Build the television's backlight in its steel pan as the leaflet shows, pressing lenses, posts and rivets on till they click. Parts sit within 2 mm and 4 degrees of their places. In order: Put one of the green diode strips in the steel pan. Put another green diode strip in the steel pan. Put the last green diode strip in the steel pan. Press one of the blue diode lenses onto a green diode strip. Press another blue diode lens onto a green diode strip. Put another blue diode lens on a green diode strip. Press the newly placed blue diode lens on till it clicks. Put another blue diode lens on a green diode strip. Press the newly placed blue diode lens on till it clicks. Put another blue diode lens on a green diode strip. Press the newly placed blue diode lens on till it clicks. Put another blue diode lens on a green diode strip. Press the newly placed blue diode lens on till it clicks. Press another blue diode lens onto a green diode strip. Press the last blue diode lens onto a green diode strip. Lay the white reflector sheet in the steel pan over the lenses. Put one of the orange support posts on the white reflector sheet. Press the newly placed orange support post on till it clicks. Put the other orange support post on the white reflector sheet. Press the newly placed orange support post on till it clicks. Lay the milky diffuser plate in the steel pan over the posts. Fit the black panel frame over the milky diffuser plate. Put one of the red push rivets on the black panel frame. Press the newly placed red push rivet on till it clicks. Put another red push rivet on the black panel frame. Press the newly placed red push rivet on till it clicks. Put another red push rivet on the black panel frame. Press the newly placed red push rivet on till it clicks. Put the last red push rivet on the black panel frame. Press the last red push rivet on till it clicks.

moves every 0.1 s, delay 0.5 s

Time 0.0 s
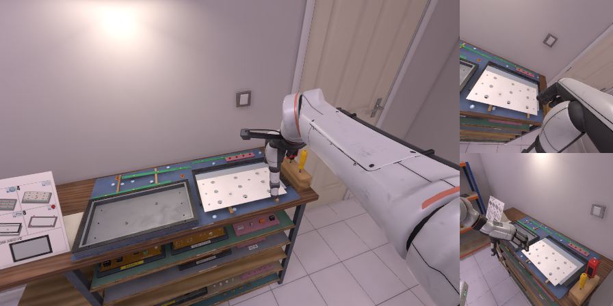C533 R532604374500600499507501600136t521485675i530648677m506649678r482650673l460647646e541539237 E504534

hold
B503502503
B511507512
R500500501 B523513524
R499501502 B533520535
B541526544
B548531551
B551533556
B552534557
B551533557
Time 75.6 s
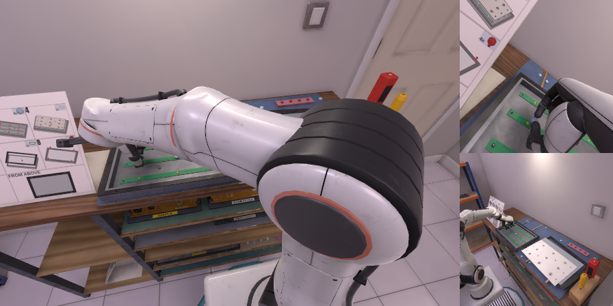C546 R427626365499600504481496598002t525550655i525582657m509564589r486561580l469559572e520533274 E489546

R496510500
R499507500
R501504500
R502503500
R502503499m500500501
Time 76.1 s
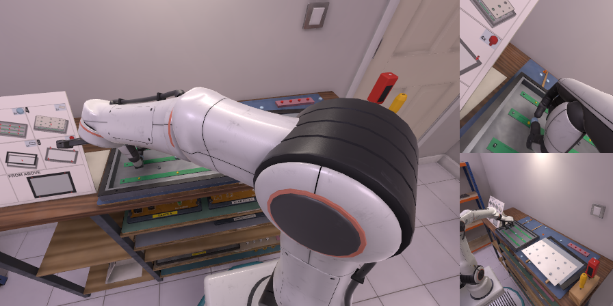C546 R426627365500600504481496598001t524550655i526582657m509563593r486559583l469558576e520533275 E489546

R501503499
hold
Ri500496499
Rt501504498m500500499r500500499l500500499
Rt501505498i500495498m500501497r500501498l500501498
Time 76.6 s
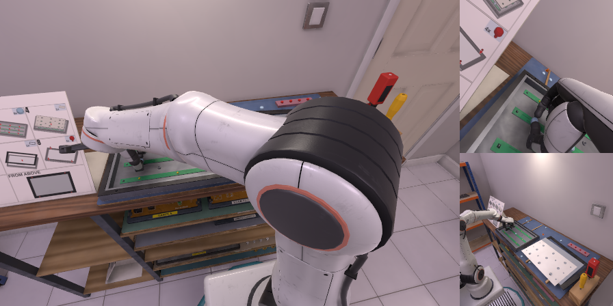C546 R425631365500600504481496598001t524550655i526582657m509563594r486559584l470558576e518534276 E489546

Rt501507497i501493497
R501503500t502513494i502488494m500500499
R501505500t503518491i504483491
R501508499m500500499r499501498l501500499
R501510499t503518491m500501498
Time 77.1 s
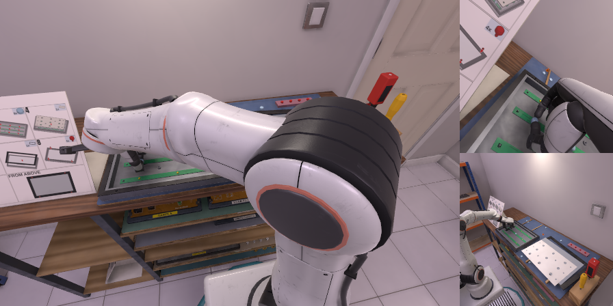C546 R425631365499600504481496598001t524550655i526582657m509563594r486559583l469558575e518534276 E489546

R500511499t503517492i500484491l500501499
R500512500t502512495i499488494r500500499
Rt501504499i500496499m500500501r501500500l500500501
R502512499t501500501i501500501m500499501r500500501
R501512499t501499501i501502501
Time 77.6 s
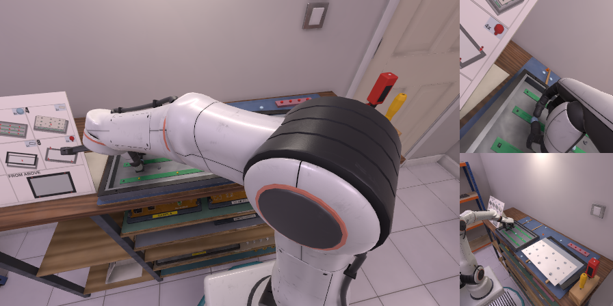C546 R425632365499600504481496598000t524551654i529581656m509563591r486561581l469559574e517534276 E489546

Rt501498501i501503501
Rt501497502i501504502l501500500
Rt501497501i501504503
Rt500497501i500506505
hold
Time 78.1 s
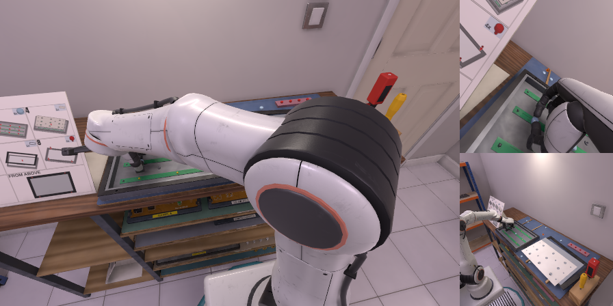C546 R425632366498600505481495598001t524550653i529581655m509563591r486561581l469559574e517534276 E489546

R500505498t500498501i500508507
R500502498t500501500
R500500499t500502500i500509508
R500498500i501509507
R500497500i501509507
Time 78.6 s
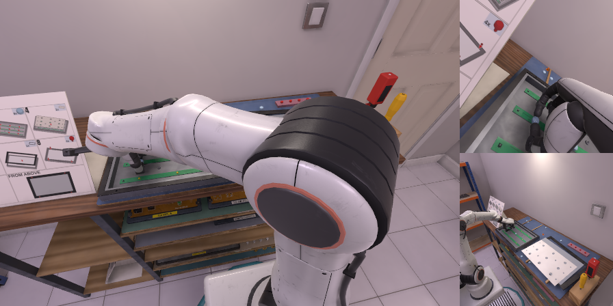C546 R425633366498600504481495598005t524546654i530581652m509563591r486561581l469559574e517534276 E489546

R500496501i501509506
Ri498502499m500499504r500499502l501498503
Rt500499500i496497496m500499508r500501505l501497504
Ri497496496m500499510r500497508l500499503
Rt500499501i497497498m500500509r500499505l501497504
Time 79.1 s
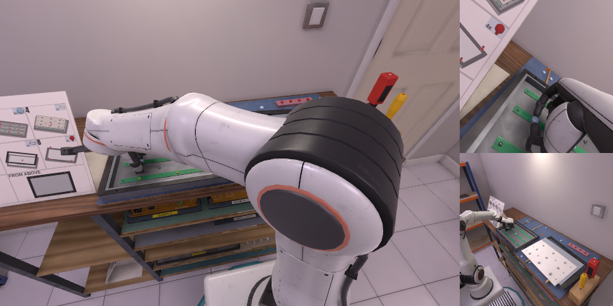C546 R425632365499600504481496598006t524547654i530585657m509563591r486561581l469559574e518534276 E489546

Rm500500506r500499503l501498504
Rr500500503l501498504
Rm500500502
Rr500500502l501500502
Rr500499502
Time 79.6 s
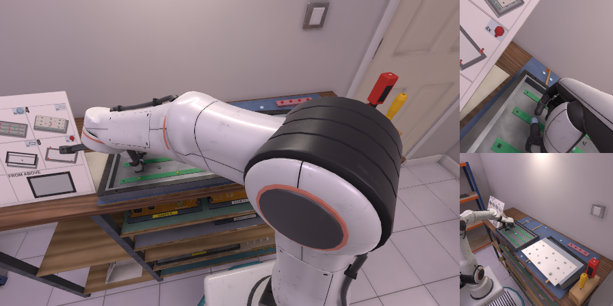C546 R425631365499600504481496598007t524546654i527588657m509562600r486559588l469557578e518534276 E489546

Rl500501502
hold
Rr500499501
R501493503
R499482510500499500500
R495477521500498500500
R492480534500497500500
R490486543500497500500
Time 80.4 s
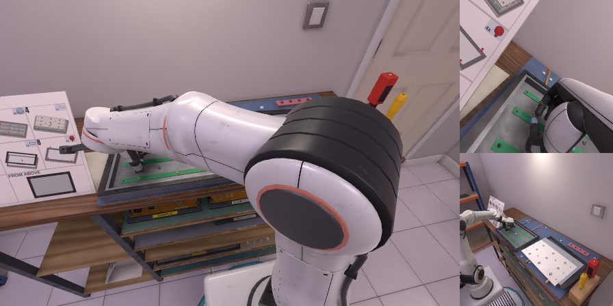C546 R425631365499600504481496598008t524546655i525588657m509561605r486558593l470555584e518534276 E489546

R489491546500497500500
R489495547501497501500
R489498547501497501500
R489499548501496501500
R488500548502496501500
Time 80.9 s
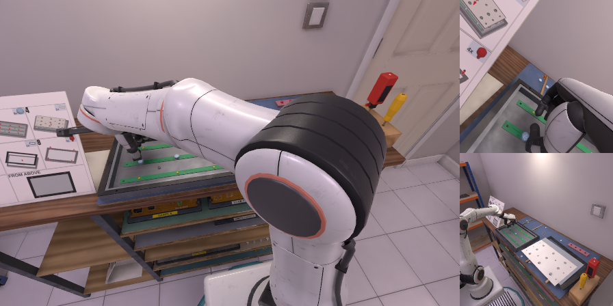C546 R423623374500600504478496598008t524546655i525588657m509561605r486557594l470555584e515535279 E489546

R489502546502497501500
R489506544502497501500
R491510536
R494513526501498502500
R497511514
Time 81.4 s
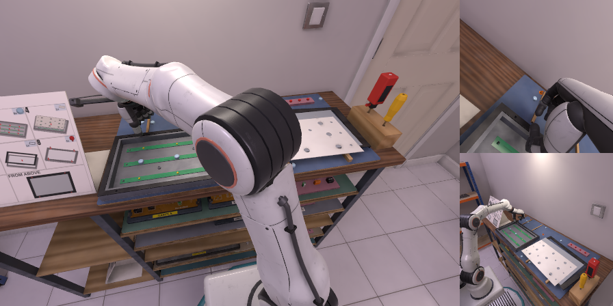C546 R416621400500600502472498596008t524546655i525588657m509561605r486557594l470555584e503542295 E489546

R500505505502500501500
hold
hold
hold
R498506498
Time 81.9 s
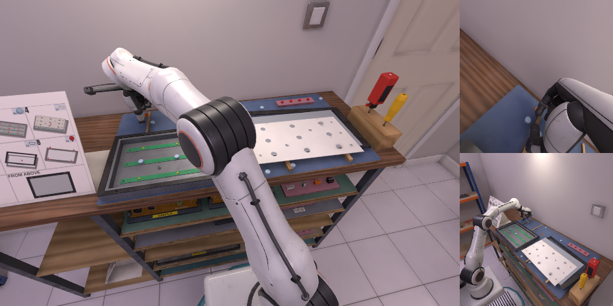C546 R411626421500600502467498594008t524546655i525588657m509561605r486557594l470555584e494554311 E489546

R496511497
R496513498
R498509499
R500505499
R502502499
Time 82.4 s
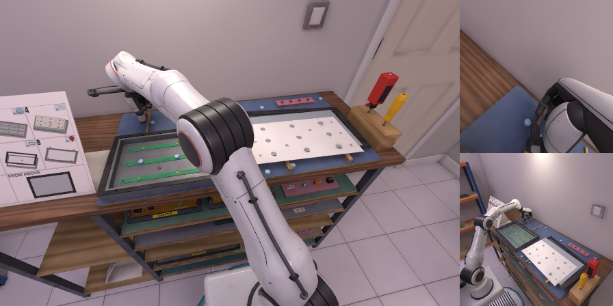C546 R410627422499600504467496594008t524546655i525588657m509561605r486557594l470555584e494555311 E489546

hold
hold
hold
Rt500505500i500494500
hold
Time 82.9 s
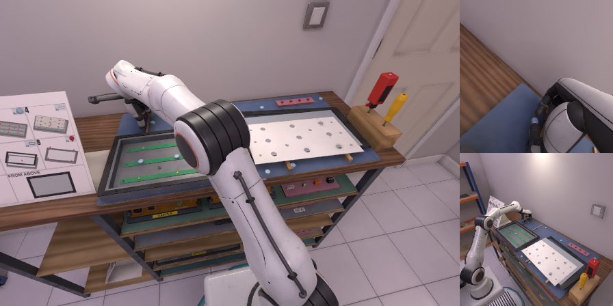C546 R408633422499600504467496594008t524546655i525588657m509561605r486557594l470555584e492556312 E489546

Ri500494500
Rt500503500i501494500
Rt500499499i500498499
Rt501502498i501497498m500500498r500500498l501501498
Ri501497497m500500496r500500496l501501496
Rt501505498i501495498m500500495r500500496
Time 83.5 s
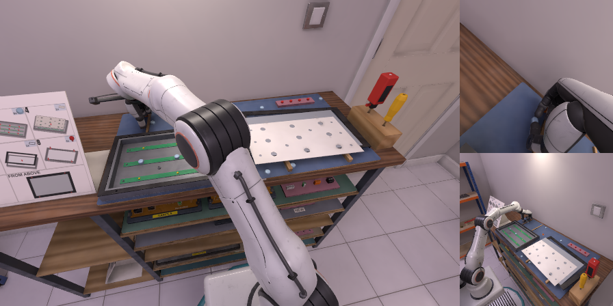C546 R408633422499600504467496594001t524550655i525583657m509561605r486557594l470555584e493556312 E489546

Rt501506498m500500495r500500496l501501496
Ri501494498m500500495r500500496l501501497
Rt501507497i501494497m500500496r500500496l500501497
R501498499m500500496r500501496l500501497
R501495499m500500496r500501496l500501497
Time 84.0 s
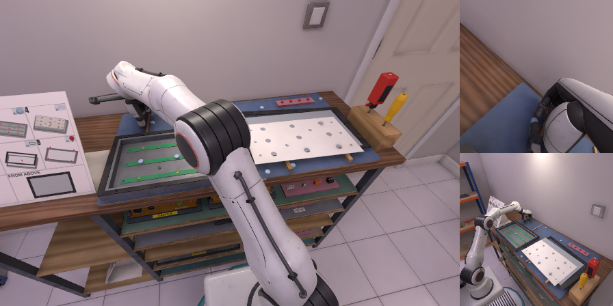C546 R408633422499600504467496594001t524549655i526581657m509562602r486557591l470556582e493556312 E489546

R503488498m500500496r500501496l500501497
R509479495m500500496r500501496l500501497
R520476489
R533479481m500502498r499502498l500501498
R542484475
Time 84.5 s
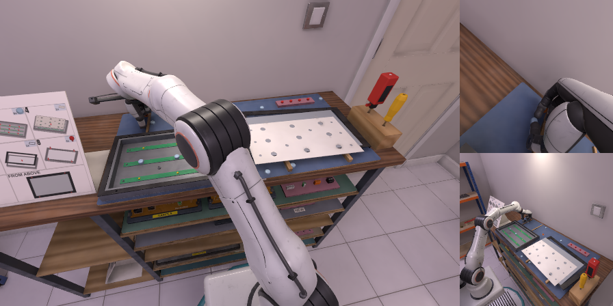C546 R408633421499600504467496594001t525549655i526581657m509562595r486557585l470558576e493556312 E489546

R546490473
R547496473m500501499r500502499
R547499473
R548499473
R548499472
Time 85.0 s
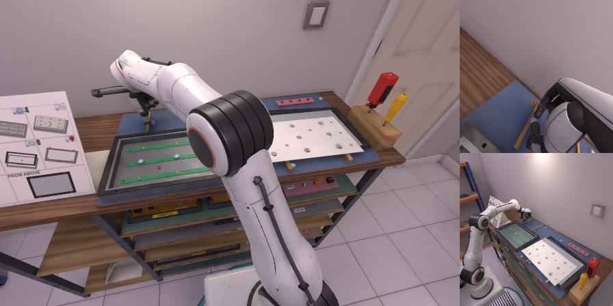C546 R419623416499600505467495594001t525549655i526581657m509563590r486559580l469559573e499548305 E489546

R548499472
R548500472
R548500473
R548500473
R547502473
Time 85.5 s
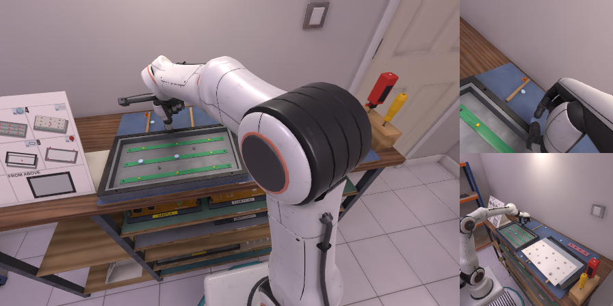C546 R444622401498600505467495594002t525549655i526581657m509564589r486561579l469560572e517536287 E489546

R546503474
R540506478
R530509483
R518509490
R508505496
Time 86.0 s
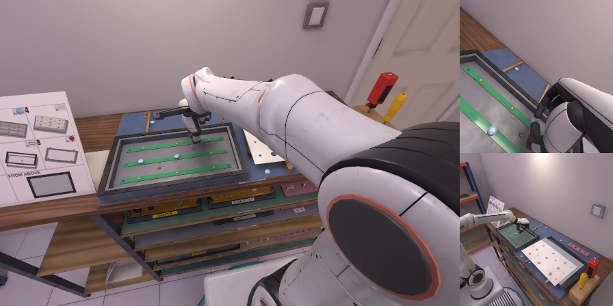C546 R469622386498600505467495594002t525549655i526581657m509564589r486561579l469560572e531532267 E489546

hold
hold
hold
hold
R497504500
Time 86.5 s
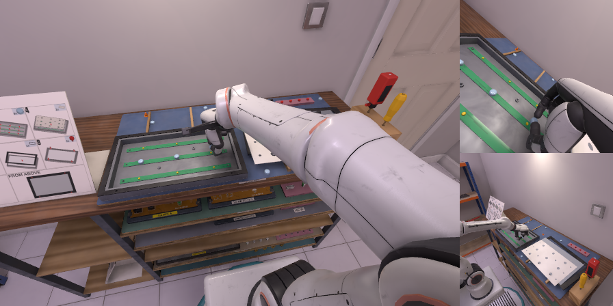C546 R485626377498600504467495594002t525549655i526581657m509564589r486561579l469560572e537534252 E489546

R494509499
R496509499
R500506499
R501504500
R500503500
